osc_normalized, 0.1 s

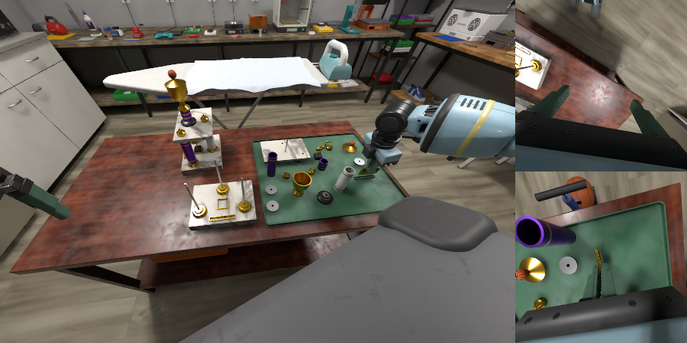R 397 -567 59, -6 -19 -98, -95 32 0, 4. L 477 265 246, 0 0 -100, 0 100 0, 110. Base. Head -26 49. Camera 209 -34 508, 59 -28 -76, -44 -90 0

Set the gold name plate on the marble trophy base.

[0.002, 0.009, 0.147, 0.000, 0.000, 0.000, 1.00, 0.000, 0.000, 0.000, 0.000, 0.000, 0.000, -1.00, 0.000, 0.000, 0.000, 0.000, 0.000]
